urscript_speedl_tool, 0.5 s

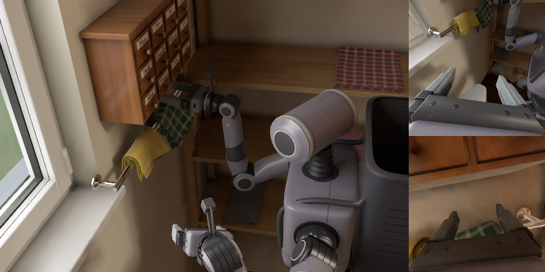R -158 737 1380, -92 -11 37, 37 0 93, 84. L -65 797 795, -27 49 83, 95 27 16, 94. Camera 2082, -3 55 83, 100 6 0

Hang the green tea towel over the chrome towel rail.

speedl(in_tool([0.044, 0.020, -0.163, 0.00, 0.08, 0.00]), a=5) # right
rq_move(26) # right
speedl(in_tool([0.000, 0.000, 0.000, 0.00, 0.00, 0.00]), a=5) # left
rq_move(0) # left
